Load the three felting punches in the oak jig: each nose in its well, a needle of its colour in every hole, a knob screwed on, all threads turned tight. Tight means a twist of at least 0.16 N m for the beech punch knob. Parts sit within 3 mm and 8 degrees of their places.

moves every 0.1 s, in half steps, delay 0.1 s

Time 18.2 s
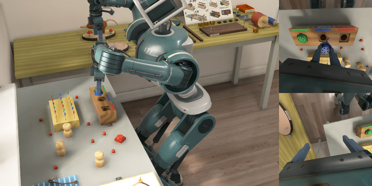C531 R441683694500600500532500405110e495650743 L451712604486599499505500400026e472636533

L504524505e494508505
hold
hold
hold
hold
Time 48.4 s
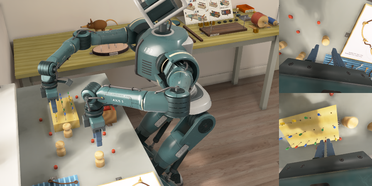C531 R401720573500600500533500406004e428662643 L456709507500600500533500406044e529652483

hold
hold
R502486499
R502466499
R500436500
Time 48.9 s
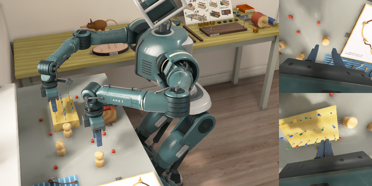C531 R401717573500600500533500406004e428661643 L456709507500600500533500406044e529652483

R503414500
R523412502
R546424506
R573456513
R594484516
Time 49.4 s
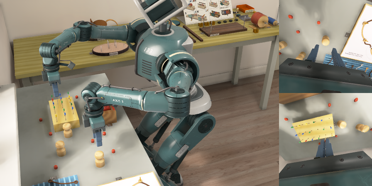C531 R410698574500600500533500406004e429651647 L456709507500600500533500406044e529652483

R604500516e495486535
R604504516
R606504516
R605504517
R604502516
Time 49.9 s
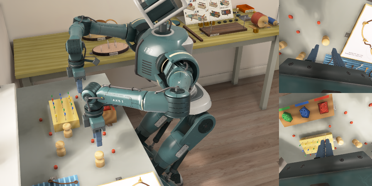C531 R440698579499600500533500406004e428648654 L456709507500600500533500406044e529652483

R594502513
R573502510
R548502507
R522502505
hold
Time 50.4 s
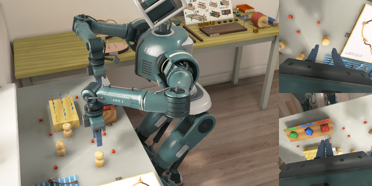C531 R454698581500600500533500406004e428647653 L456709507500600500533500406044e529652483

hold
R499500498
R501500502
R510500510
R518502516
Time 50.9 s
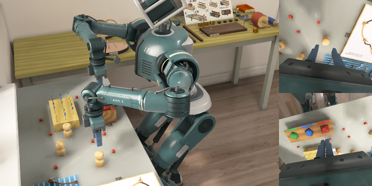C531 R455698582500600500533500406004e428647653 L456709507500600500533500406044e529652483

R518510516
R512516511
R505520506
R501520502
R500530500
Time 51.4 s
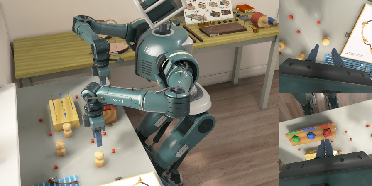C531 R457703584500600500533500406004e428648655 L456709507500600500533500406044e529652483

R499542498e497514497
R499556498
R497562500500502500500
R497550500
R500534500500500500510
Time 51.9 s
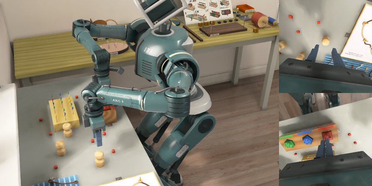C531 R457715584500600500532500405004e427654654 L456709507500600500533500406044e529652483

hold
R500506500
hold
hold
hold
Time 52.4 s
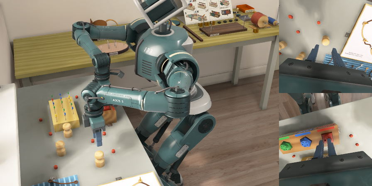C531 R457717584500600500533500406014e426656654 L456709507500600500533500406044e529652483

hold
hold
R490490503500500500504
R474482506
R442484511
R414494519
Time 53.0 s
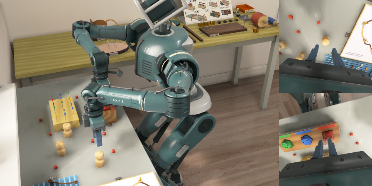C531 R451715585500600500533500406018e426655657 L457709507500600500533500406044e529652483

R397498523
R394500522
R394500522
R393500524
R391498525
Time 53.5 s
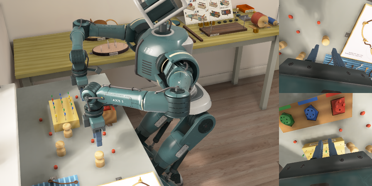C531 R426715591500600500533500406018e425657667 L456709507500600500533500406044e529652483

R394498522e500500510
R391498522e501500504
R397500520498500501500e500504497
R419510518
R445522512
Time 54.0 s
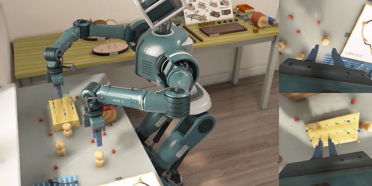C531 R398715597501600500533500405018e425659668 L456709507500600500533500406044e529652483

R473526504
R490524500
R500514500
hold
R502500499
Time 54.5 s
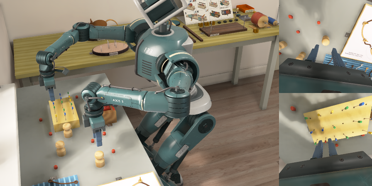C531 R393720598500600500533500406018e425661667 L456709507500600500533500406044e529652483

R502500499500500500482
hold
hold
hold
hold
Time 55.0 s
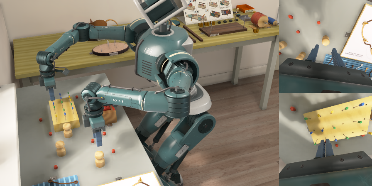C531 R393720598500600500533500406004e425661667 L456709507500600500533500406044e529652483

hold
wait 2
R500484500
R500466500
R500438500
R502418499
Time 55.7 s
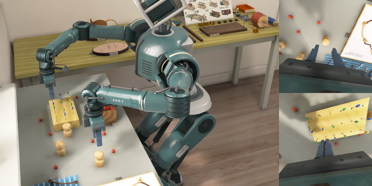C531 R393714598500600500533500406004e425658667 L456709507500600500533500406044e529652483

R519410495
R542420488
R570452481
R589484476
R599502473
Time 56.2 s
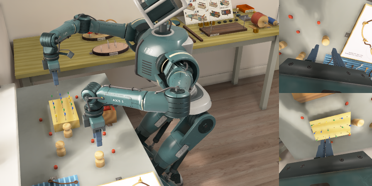C531 R406698594500600500533500406004e426650667 L456709507500600500533500406044e529652483

R601502471e502488490
R599502473e504482486
R601502474e503486479
R599502473
R599502473
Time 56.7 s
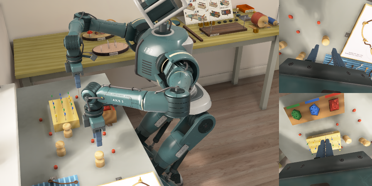C531 R436698586500600500533500406004e427647663 L456709507500600500533500406044e529652483

R596502472
R591502475500500500500
R570500481
R547500487
R521500493
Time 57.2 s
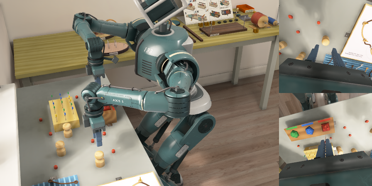C531 R454698582500600500533500406004e429645653 L457709507500600500533500406044e529652483

hold
hold
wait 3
R497502500
hold
hold
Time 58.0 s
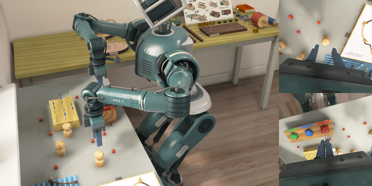C531 R454698581500600500533500406004e429645653 L456709507500600500533500406044e529652483

hold
R510502502
R517506504
R513512503
R506518501
R500520500502500499500
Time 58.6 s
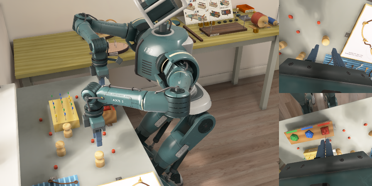C531 R456700582500600499533500406004e429646653 L457709507500600500533500406044e529652483

R500520500
R499532498
R499546498
R497558500e494524499
R497556500e496520498
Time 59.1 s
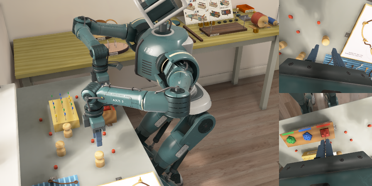C531 R456709581500600500533500406004e428651652 L456709507500600500533500406044e529652483

R498544501
R500528500500500500510
R500514500
hold
hold
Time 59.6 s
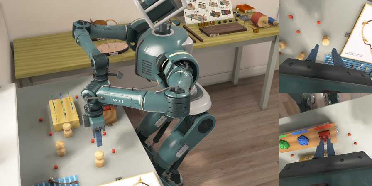C531 R456717581500600500533500406014e427654651 L456709507500600500533500406044e529652483

hold
hold
hold
hold
R492490499500500500504
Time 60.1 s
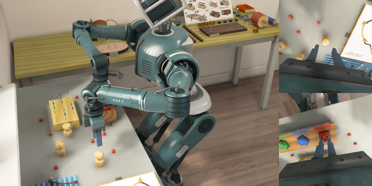C531 R456717582500600500533500406014e427653651 L456709507500600500533500406044e529652483

R477482498
R451484497
R424494495
R407500494
R401500493
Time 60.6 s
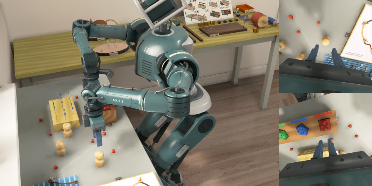C531 R441715580501600500533500406018e426654655 L456709507500600500533500406044e529652483

R401498493
R408500495498500501500
R432512496
R459524497
R480526498
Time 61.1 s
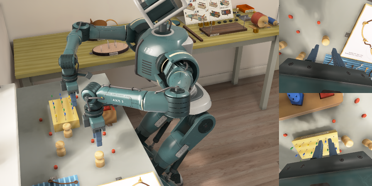C531 R421717579501600500533500406018e426657655 L456709507500600500533500406044e529652483

R494522499
R500512500
R502504499
hold
R500500500500500500482
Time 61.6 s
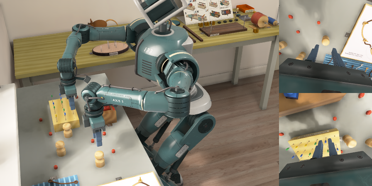C531 R420720579500600500533500406017e426659655 L456709507500600500533500406044e529652483

R500500500
hold
hold
hold
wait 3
R500482500
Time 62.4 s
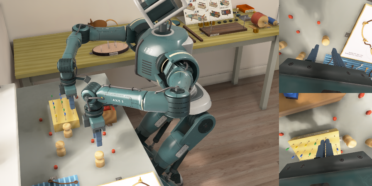C531 R420720579500600500533500406004e426659655 L456709507500600500533500406044e529652483

R500462500
R500430500
R505410503
R525412518e508448519
R547434539
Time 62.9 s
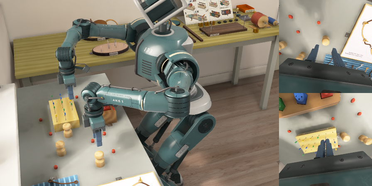C531 R423701581500600500533500406004e427650656 L456709507500600500533500406044e529652483

R567464556
R579490565
R584502568
R582504565502500499500
R563504552
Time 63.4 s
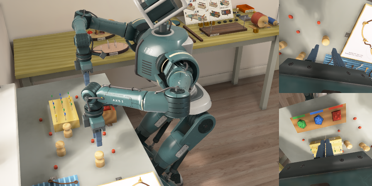C531 R441698597499600500533500406004e427646671 L456709507500600500533500406044e529652483

R542502535
R521502516
hold
hold
hold
R509500505
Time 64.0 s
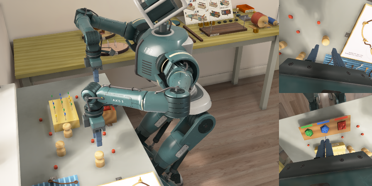C531 R447698601500600500533500406004e428646674 L456709507500600500533500406044e529652483

R522500511e504490505
R530502514
R527508514
R518514509
R505518503
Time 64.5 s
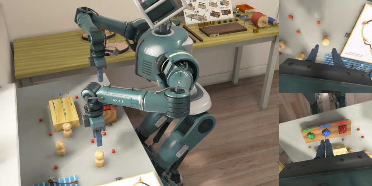C531 R453699604500600500533500406004e428645676 L456709507500600500533500406044e529652483

R500518500
R500520500
R499536498
R499552498
R499560498
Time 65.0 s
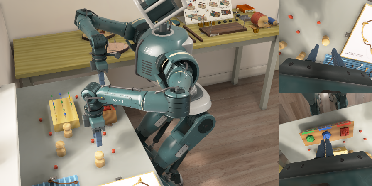C531 R453708604500600500533500406004e427649675 L456709507500600500533500406044e529652483

R499558498
R499544498
R500530500500500500510
R500514500
hold
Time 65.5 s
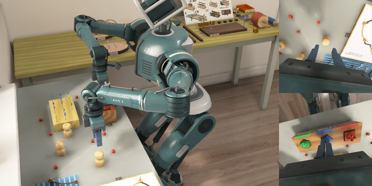C531 R453718604500600500533500406010e426655674 L456709507500600500533500406044e529652483

hold
hold
hold
hold
hold
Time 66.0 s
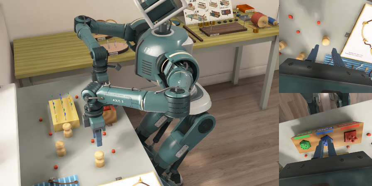C531 R453718604500600500533500406014e426655674 L456709507500600500533500406044e529652483

hold
hold
hold
R493488501500500500504e502486506
R479478499
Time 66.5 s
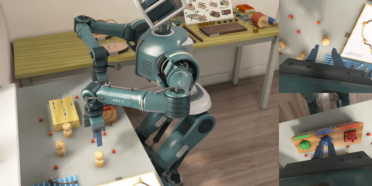C531 R453718604500600500533500406014e426654674 L456709507500600500533500406044e529652483

R448480496
R418490495
R400498495
R394500494
R392500495
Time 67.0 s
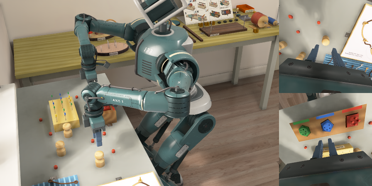C531 R431715602500600501533500406018e426655678 L456709507500600500533500406044e529652483

R395500496498500501500
R394498494e498502488
R397500494e497502477
R421510495e498504481
R448522496e497510484
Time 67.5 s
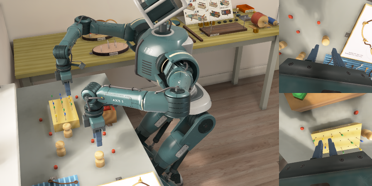C531 R407715601501600500533500405018e425657674 L456709507500600500533500406044e529652483

R475526498e498512491
R492524499e499512498
R500514500
hold
hold
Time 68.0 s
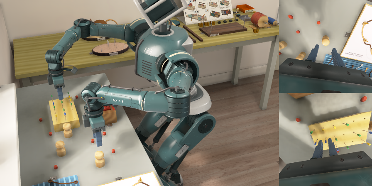C531 R402720601500600500533500406018e425659673 L456709507500600500533500406044e529652483

R502500499500500500482
hold
hold
hold
hold
